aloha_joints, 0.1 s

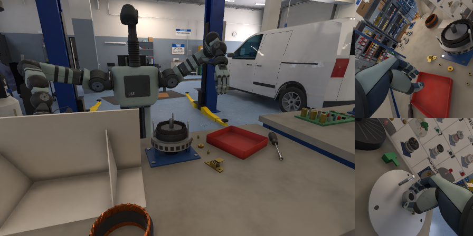R joints 151 73 22 115 44 8 -61, 479 -370 45, 1 0 -100, 100 9 1, 29, tips 13 17 105, 20 59 106, 5 59 106, -9 36 47. L joints 158 54 43 101 60 -20 -57, 504 309 241, 0 -1 -100, -97 26 -1, 21, tips 13 -23 104, 18 -57 105, 4 -56 105, -11 -56 102. Torso joints 619. Base. Camera 1184 -107 384, -90 30 -33, 31 95 1
[2.758, 0.951, 0.748, 1.765, 1.041, -0.357, -1.003, 0.26, 0.013, -0.023, 0.104, 0.018, -0.057, 0.105, 0.004, -0.056, 0.105, -0.011, -0.056, 0.102, 2.644, 1.272, 0.392, 2.007, 0.776, 0.143, -1.064, 0.36, 0.013, 0.017, 0.105, 0.020, 0.059, 0.106, 0.005, 0.059, 0.106, -0.009, 0.036, 0.047, 0.619, 0.000, 0.000, 0.000]

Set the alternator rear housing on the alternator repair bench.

[2.757, 0.951, 0.748, 1.764, 1.041, -0.358, -1.004, 0.26, 0.013, -0.023, 0.104, 0.018, -0.056, 0.105, 0.003, -0.056, 0.105, -0.010, -0.056, 0.102, 2.645, 1.272, 0.392, 2.008, 0.778, 0.141, -1.063, 0.42, 0.013, 0.014, 0.105, 0.020, 0.063, 0.106, 0.004, 0.062, 0.106, -0.008, 0.035, 0.047, 0.619, 0.000, 0.000, 0.000]
